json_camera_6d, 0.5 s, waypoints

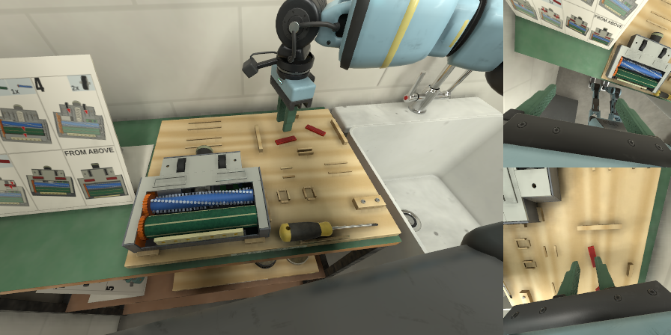R 80 -113 481, -1 61 79, -30 -75 59, 29. L -320 -12 137, 0 62 79, 98 -16 13, 110. Base. Head -12 52. Camera 411, 0 -62 -79
{"right": {"position": [0.080, -0.113, 0.481], "rotation": [-0.955, 0.229, -0.186, -0.295, -0.755, 0.586], "gripper": 0.029}, "left": {"position": [-0.320, -0.012, 0.137], "rotation": [-0.209, -0.770, 0.603, 0.978, -0.165, 0.128], "gripper": 0.110}, "base": [0.000, 0.000, 0.000], "head": [-0.210, 0.907]}

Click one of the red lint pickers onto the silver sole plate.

{"right": {"position": [0.110, -0.101, 0.525], "rotation": [-0.948, 0.252, -0.195, -0.318, -0.747, 0.583], "gripper": 0.029}, "left": {"position": [-0.321, -0.012, 0.136], "rotation": [-0.209, -0.772, 0.601, 0.978, -0.163, 0.130], "gripper": 0.110}, "base": [-0.001, 0.000, 0.000], "head": [-0.210, 0.907]}
